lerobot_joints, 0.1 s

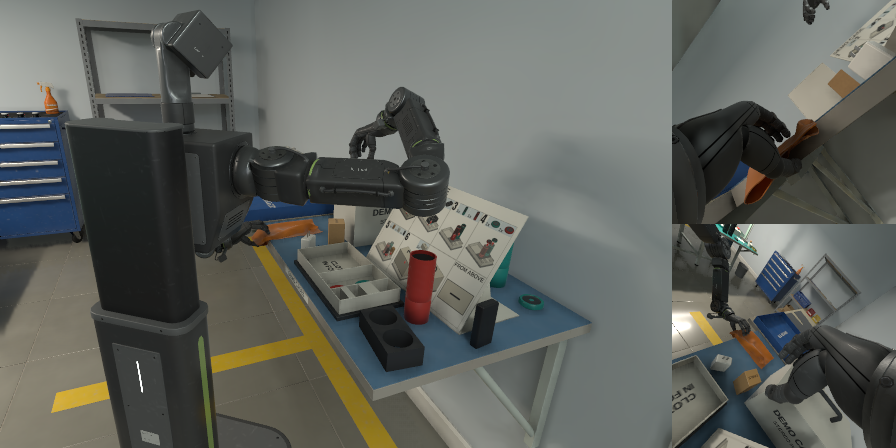R joints 109 95 -81 115 128 -75 -33, 384 -332 1122, 11 17 -98, 53 83 20, 40, tips 12 13 104, 18 66 105, 3 66 106, -10 66 103, -24 68 92. L joints 54 37 -111 88 -103 -54 162, 489 14 796, 56 -71 -42, -26 33 -91, 33, tips 13 -16 104, 17 -60 105, 3 -62 105, -11 -66 102, -23 -69 92. Torso joints 681. Base. Camera -725 -547 1357, 91 23 -36, 26 -97 3
{"right_j1.pos": 108.9, "right_j2.pos": 95.0, "right_j3.pos": -81.3, "right_j4.pos": 114.7, "right_j5.pos": 127.5, "right_j6.pos": -74.6, "right_j7.pos": -32.9, "right_grip.pos": 50, "right_thumb_x.pos": 12.4, "right_thumb_y.pos": 12.9, "right_thumb_z.pos": 104.3, "right_index_x.pos": 17.5, "right_index_y.pos": 65.9, "right_index_z.pos": 105.4, "right_middle_x.pos": 3.5, "right_middle_y.pos": 65.8, "right_middle_z.pos": 105.5, "right_ring_x.pos": -10.1, "right_ring_y.pos": 66.4, "right_ring_z.pos": 102.6, "right_little_x.pos": -23.5, "right_little_y.pos": 67.7, "right_little_z.pos": 92.0, "left_j1.pos": 54.4, "left_j2.pos": 37.1, "left_j3.pos": -110.9, "left_j4.pos": 88.4, "left_j5.pos": -102.9, "left_j6.pos": -53.8, "left_j7.pos": 162.5, "left_grip.pos": 40, "left_thumb_x.pos": 12.8, "left_thumb_y.pos": -15.7, "left_thumb_z.pos": 104.2, "left_index_x.pos": 17.5, "left_index_y.pos": -59.7, "left_index_z.pos": 105.1, "left_middle_x.pos": 3.3, "left_middle_y.pos": -62.1, "left_middle_z.pos": 105.0, "left_ring_x.pos": -10.7, "left_ring_y.pos": -66.1, "left_ring_z.pos": 102.4, "left_little_x.pos": -23.1, "left_little_y.pos": -69.4, "left_little_z.pos": 91.9, "t1.pos": 680.9, "forward.pos": 0.0, "left.pos": 0.0, "turn_left.pos": 0.0}

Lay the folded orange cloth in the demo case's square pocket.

{"right_j1.pos": 108.9, "right_j2.pos": 95.0, "right_j3.pos": -81.3, "right_j4.pos": 114.7, "right_j5.pos": 127.5, "right_j6.pos": -74.6, "right_j7.pos": -32.8, "right_grip.pos": 50, "right_thumb_x.pos": 12.3, "right_thumb_y.pos": 12.7, "right_thumb_z.pos": 104.2, "right_index_x.pos": 17.5, "right_index_y.pos": 66.0, "right_index_z.pos": 105.4, "right_middle_x.pos": 3.5, "right_middle_y.pos": 66.4, "right_middle_z.pos": 105.3, "right_ring_x.pos": -10.1, "right_ring_y.pos": 66.5, "right_ring_z.pos": 102.5, "right_little_x.pos": -23.5, "right_little_y.pos": 67.8, "right_little_z.pos": 91.9, "left_j1.pos": 54.5, "left_j2.pos": 37.8, "left_j3.pos": -110.9, "left_j4.pos": 89.4, "left_j5.pos": -102.9, "left_j6.pos": -53.7, "left_j7.pos": 162.1, "left_grip.pos": 32, "left_thumb_x.pos": 12.8, "left_thumb_y.pos": -19.2, "left_thumb_z.pos": 104.2, "left_index_x.pos": 17.5, "left_index_y.pos": -55.8, "left_index_z.pos": 105.1, "left_middle_x.pos": 3.3, "left_middle_y.pos": -57.1, "left_middle_z.pos": 105.0, "left_ring_x.pos": -10.8, "left_ring_y.pos": -61.1, "left_ring_z.pos": 102.4, "left_little_x.pos": -23.0, "left_little_y.pos": -75.5, "left_little_z.pos": 91.5, "t1.pos": 680.9, "forward.pos": 0.0, "left.pos": 0.0, "turn_left.pos": 0.0}
